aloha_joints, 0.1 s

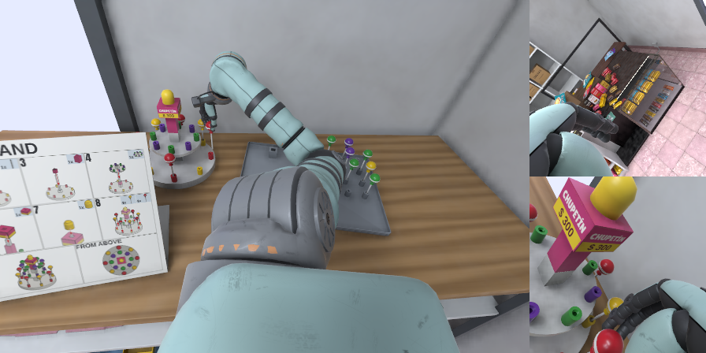R joints -26 52 58 104 80 -102 57, 217 -695 150, 0 3 -100, 58 -81 -2, 20, tips 12 22 104, 21 54 105, 5 55 105. L joints 106 93 -55 112 135 -113 84, 416 291 456, 1 0 -100, -100 0 -1, 81, tips 13 10 103, 18 -89 104, 3 -90 105. Torso joints 282. Base. Head -85 44. Camera 43 -83 564, 1 -72 -69, -99 -9 9
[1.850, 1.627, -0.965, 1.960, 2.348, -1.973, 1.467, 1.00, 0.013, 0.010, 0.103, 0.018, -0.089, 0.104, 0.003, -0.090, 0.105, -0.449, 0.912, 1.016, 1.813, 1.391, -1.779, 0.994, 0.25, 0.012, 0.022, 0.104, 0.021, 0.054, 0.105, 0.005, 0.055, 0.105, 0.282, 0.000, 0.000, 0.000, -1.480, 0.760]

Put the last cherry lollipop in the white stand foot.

[1.852, 1.628, -0.965, 1.960, 2.350, -1.975, 1.467, 1.00, 0.013, 0.010, 0.103, 0.018, -0.089, 0.104, 0.003, -0.090, 0.105, -0.421, 0.894, 0.980, 1.797, 1.340, -1.740, 0.972, 0.07, 0.014, 0.033, 0.102, 0.019, 0.047, 0.104, 0.005, 0.050, 0.103, 0.282, 0.000, 0.000, 0.000, -1.480, 0.760]
